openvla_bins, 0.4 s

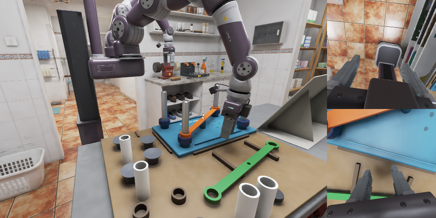R 228 81 543, -7 91 40, 63 -27 73, 44. L 39 -335 1148, 2 95 32, 43 28 -86, 94. Base. Camera 1192, -2 -95 -32

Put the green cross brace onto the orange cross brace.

150 144 107 122 33 85 120 128 128 128 128 128 128 255 128 128 128
